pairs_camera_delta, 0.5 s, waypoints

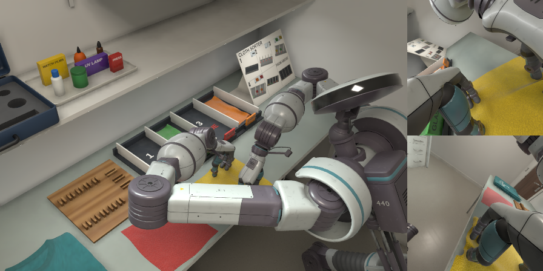R 177 229 1488, -2 78 63, -67 46 -59, 21, tips 22 27 154, 30 68 155, 6 68 155. L 83 136 1600, -2 77 64, -67 47 -58, 41, tips 17 -8 153, 31 -71 155, 6 -68 154. Base. Camera 1131, 2 -78 -63

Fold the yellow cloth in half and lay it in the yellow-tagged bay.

R: position x=-1 y=+2 z=+1 rotation rx=-0.4 ry=-0.2 rz=+0.3 grip=-15 thumb thumb_x=+1 thumb_y=+6 thumb_z=-1 index index_x=+0 index_y=+0 index_z=+1 middle middle_x=+0 middle_y=+1 middle_z=+0 | L: position x=+0 y=+0 z=+1 grip=-33 thumb thumb_x=+2 thumb_y=-33 thumb_z=+0 index index_x=-1 index_y=+3 index_z=+0 middle middle_x=+0 middle_y=-1 middle_z=+0 | base forward=+0 left=+0 turn_left=+0.0
